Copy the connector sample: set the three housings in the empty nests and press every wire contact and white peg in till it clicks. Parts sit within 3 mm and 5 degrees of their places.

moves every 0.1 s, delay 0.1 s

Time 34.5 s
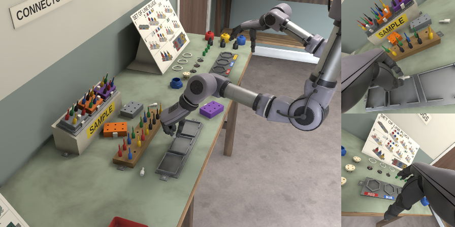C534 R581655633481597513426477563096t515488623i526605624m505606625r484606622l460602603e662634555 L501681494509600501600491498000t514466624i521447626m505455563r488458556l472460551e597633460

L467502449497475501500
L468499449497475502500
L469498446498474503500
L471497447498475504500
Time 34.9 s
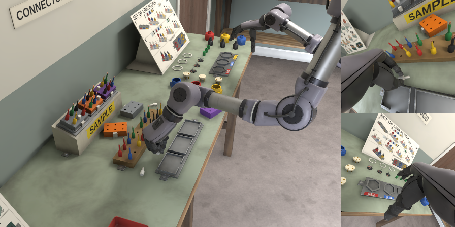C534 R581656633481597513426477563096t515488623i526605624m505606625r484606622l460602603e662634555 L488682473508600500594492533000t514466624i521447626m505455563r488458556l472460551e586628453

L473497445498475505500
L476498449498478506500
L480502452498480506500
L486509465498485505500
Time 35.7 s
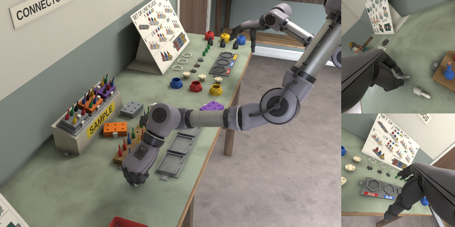C534 R581655633481597513426477563096t515488623i526605624m505606625r484606622l460602603e662634555 L475687444498600499571503570000t514466624i521447626m505455563r488458556l472460551e573621449

L500502501
Lt506484495r500499500l500499499
hold
hold
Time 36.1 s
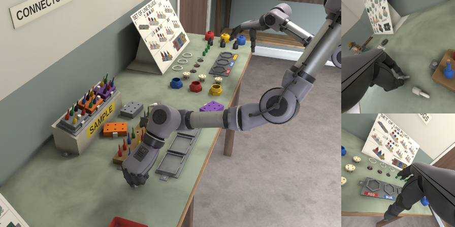C534 R581656633481597513426477563096t515488623i526605624m505606625r484606622l460602603e662634555 L474687444498600498571503570000t514466624i521447626m505455563r488457556l472460551e573622450

Lt503492498i499508497
Lt499500500i500501500r500501500l500501501
L501501501t500501500i500499500
Lt500501500
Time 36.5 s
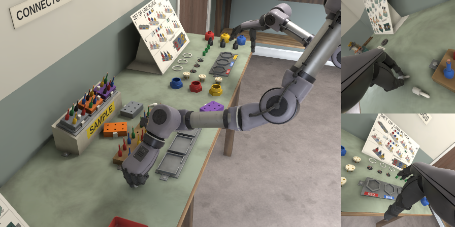C534 R581656633481597513426477563096t515488623i526605624m505606625r484606622l460602603e662634555 L474687444498600498571503570001t513467624i521445627m505455563r488457556l472460551e573622450

L501501500t500501500i500500499
Lt500502500i500500499
Lt500506500i500496499m500500501
Lt501510500i501489499m500501505r500501505l500501504
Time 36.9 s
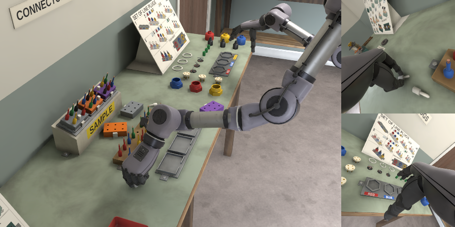C534 R581656633481597513426477563096t515488623i526605624m505606625r484606622l460602603e662634555 L474687444498600498571503570003t513468624i521444626m505455563r488458556l472460551e573622450

Lt502511500m500502507
Lt502510500i500494500m500501507r500501505l500501505
Lm500500506r500501505l500501504
Lt501504500r500501505l500501504
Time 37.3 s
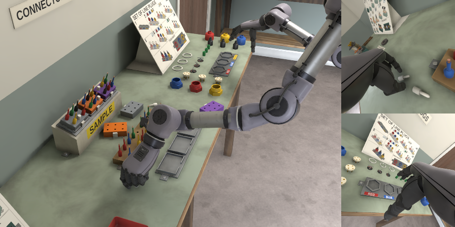C534 R581656633481597513426477563096t515488623i526605624m505606625r484606622l460602603e662634555 L474687444498600498571503570017t515478624i522434625m505457570r489459561l473462556e573622450

Lt501502500m500499503
Lt501501500
Lt500499500m500500501
Lt500499501
Lt500498501
Lt500497501
hold
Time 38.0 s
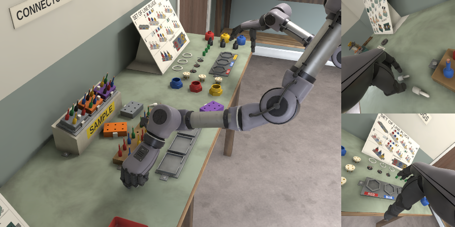C534 R581656633481597513426477563096t515488623i526605624m505606625r484606622l460602603e662634555 L474687444498600499571503570018t515478625i522435625m505457574r489460566l473462559e573622450

Lt500497500
Lt500496500
hold
Lt501495499
Lt501495499
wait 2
L500491500
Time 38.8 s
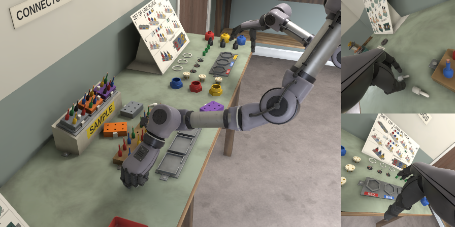C534 R581656633481597513426477563096t515488623i526605624m505606625r484606622l460602603e662634555 L475687444498600499571503570014t515475624i522435625m505457574r489460566l473462559e573622450

L500483500
L499485499t499500500
hold
hold
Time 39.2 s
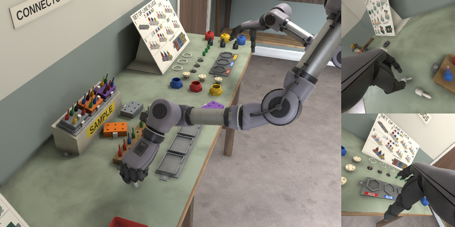C534 R581656633481597513426477563096t515488623i526605624m505606625r484606622l460602603e662634555 L474682444498600498571503570013t515473624i522435625m505457574r489460566l473462559e573621447

Lt500499500
hold
Lt500503501i500494502m500500504
Lt500516502i502481503m500495522
Lt500530501i503468501m500477542
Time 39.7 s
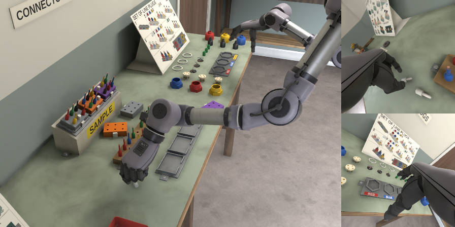C534 R581656633481597513426477563096t515488623i526605624m505606625r484606622l460602603e662634555 L474682444498600498571503570015t515474625i522431626m505457577r489460566l473462559e573621447

Lt500534498i503468497m500445545
Lt500526497i502478496m500447529
Lm500458509
Lm500482500
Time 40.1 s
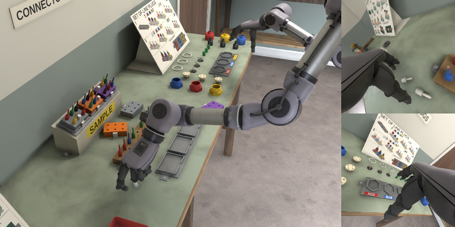C534 R581656633481597513426477563096t515488623i526605624m505606625r484606622l460602603e662634555 L474682444498600498571503570093t515509624i526398626m505406626r489460566l473462559e573621447

hold
hold
L500491500t500497501i500502501m500502500
L500482500
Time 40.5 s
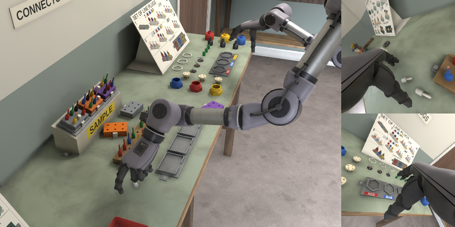C534 R581656633481597513426477563096t515488623i526605624m505606625r484606622l460602603e662634555 L475682444498600498571503570096t515512623i526395624m505394625r489460566l473462559e573621447

L500472500
L500467500
L499466500
L500473500
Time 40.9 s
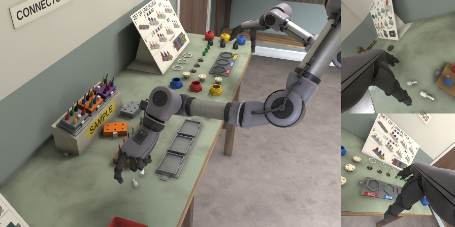C534 R581656633481597513426477563096t515488623i526605624m505606625r484606622l460602603e662634555 L475671444497600498571503570096t515509624i526396625m505396625r489460566l473462559e574619442

L500483500
hold
hold
hold
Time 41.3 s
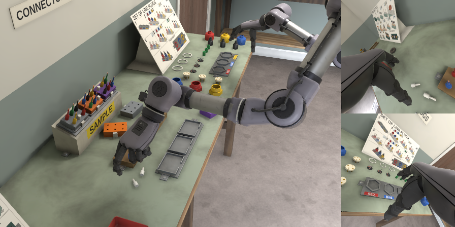C534 R581656633481597513426477563096t515488623i526605624m505606625r484606622l460602603e662634555 L474665444498600498571503570096t515509624i526396625m505396625r489460566l473462559e573617439

hold
hold
L499500500
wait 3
B501500500
B508498500
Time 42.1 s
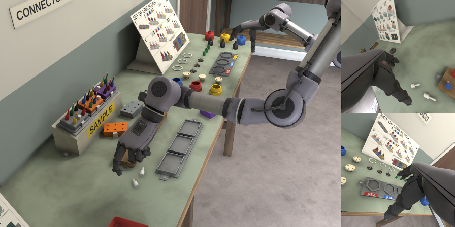C534 R581656633481597513426477563096t515488623i526605624m505606625r484606622l460602603e662634555 L474665444498600498571503570096t515509624i526396625m505396625r489460566l473462559e573617439

B521493500
B535488500
B548484500
L498500503 B555482500
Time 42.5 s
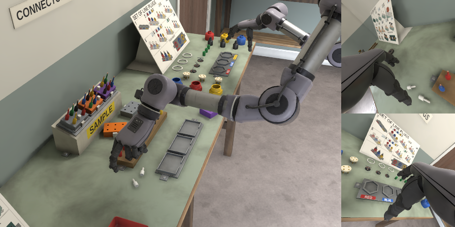C534 R577656638481597513426477563096t515488623i526605624m505606625r484606622l460602603e658634561 L470665450498600498571503570096t515509624i526396625m505396625r489460566l473462559e568617445

B558481501
B558481501
B551483501
B541486500
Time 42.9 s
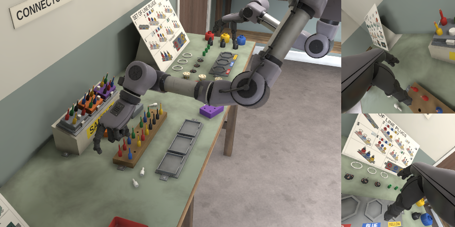C534 R561655659481597513426477563096t515488623i526605624m505606625r484606622l460602603e643634581 L455665470498600498571503570096t515509624i526396625m505396625r489460566l473462559e553617465

B527491500
B513496500
hold
hold
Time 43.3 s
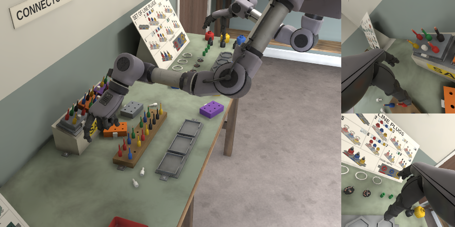C534 R553655670481597513426477563096t515488623i526605624m505606625r484606622l460602603e635634592 L446665481498600498571503570096t515509624i526396625m505396625r489460566l473462559e545617475

hold
hold
hold
hold
